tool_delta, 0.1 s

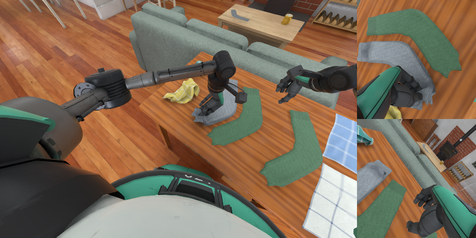R 401 391 311, 1 100 0, 27 0 96, 44, tips 15 17 125, 21 76 125, 4 76 126, -13 77 121, -28 79 109. L 94 448 263, -55 79 -25, -72 -61 -33, 0, tips 14 -39 125, 21 -54 126, 3 -52 126, -13 -47 122, -28 -49 109. Base. Head 15 55. Camera 1277, -3 88 47, 100 3 0

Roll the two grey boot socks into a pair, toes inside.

R500500500t500500500i500500501m500500500r500500500l500500500 L500494498487500500500t505464482i499520491m501510495r500500500l500500500 B500500500
